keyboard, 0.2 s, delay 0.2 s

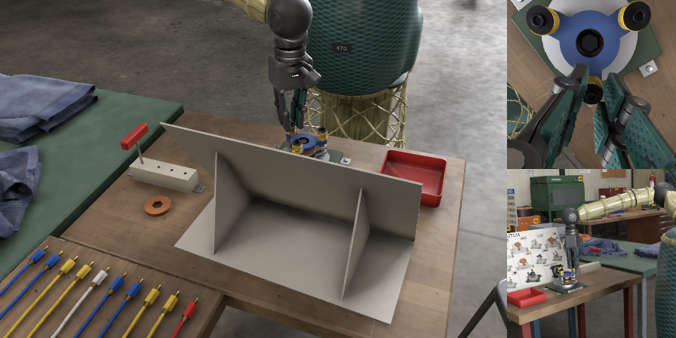R 47 542 859, -1 100 0, -95 -1 -30, 17. Camera 658, -4 62 78, 100 7 0

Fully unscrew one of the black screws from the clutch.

> q23 x17
